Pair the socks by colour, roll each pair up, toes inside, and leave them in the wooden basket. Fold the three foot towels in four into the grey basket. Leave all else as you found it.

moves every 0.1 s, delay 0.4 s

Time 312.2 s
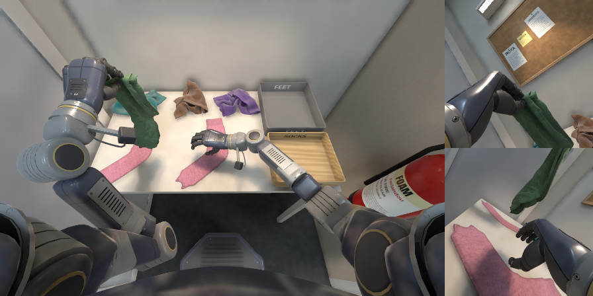C558 R477660347444582512420443516050t515514625i521579626m504579625r487580622l473582610e570622281 L437568341499556583500583444001t514464625i520448626m503448627r487453622l472451609e457630260 E500558

L500498494
hold
hold
hold
hold
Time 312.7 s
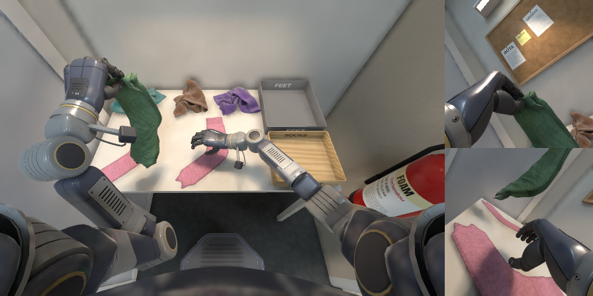C558 R476661345444582511420443517050t515514625i521579626m504579625r487580622l473582610e569621275 L437569340499557582500582443001t514464625i520448626m503448627r487453622l472451609e456630254 E500558

hold
hold
hold
hold
hold
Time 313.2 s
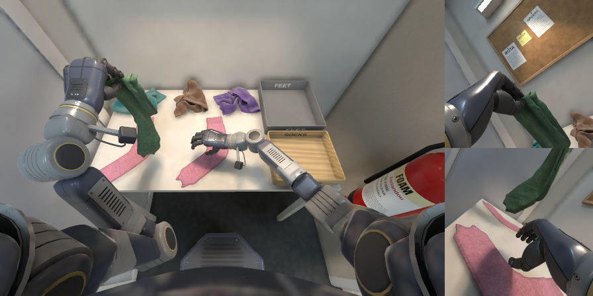C558 R477661346444582511420443517050t515514625i521579626m504579625r487580622l473582610e570621276 L437569340499557582500582443001t514464625i520448626m503448627r487453622l472451609e456630255 E500558

hold
hold
hold
hold
hold
